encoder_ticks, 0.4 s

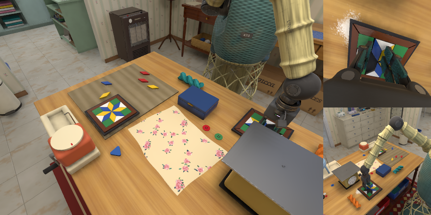R joints 130 -14 32 97 -29 -36 78, 670 162 47, 0 0 -100, -40 -91 0, 34. Torso joints 604. Base. Camera 1185 -66 577, -64 -29 -71, -40 92 -1
3522,1893,2413,3156,1723,1635,2940,34,604,0,0,2048

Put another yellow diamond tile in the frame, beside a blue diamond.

3559,1954,2414,3205,1700,1623,2905,37,604,0,0,2048
